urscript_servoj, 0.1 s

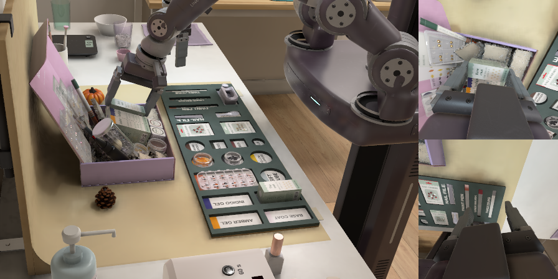R joints 13 13 32 98 0 38 -30, 417 -270 128, 0 0 -100, 30 -95 0, 73. L joints -28 53 -4 87 -7 22 -58, 563 -72 93, 34 -13 -93, -94 1 -34, 86. Torso joints 630. Base. Camera 694 1006 674, -26 -81 -52, -96 25 9
servoj([0.2235, 0.2256, 0.5502, 1.7086, 0.0003, 0.6579, -0.5309]) # right
rq_move(56) # right
servoj([-0.4963, 0.9297, -0.0640, 1.5131, -0.1171, 0.3908, -1.0049]) # left
rq_move(23) # left
set_torso([0.630])
set_base([0.000, 0.000, 0.0000])

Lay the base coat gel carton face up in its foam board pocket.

servoj([-0.5042, 0.8579, -0.0676, 1.5616, -0.1166, 0.4192, -0.9996]) # left
rq_move(31) # left
set_base([0.000, 0.000, -0.0001])
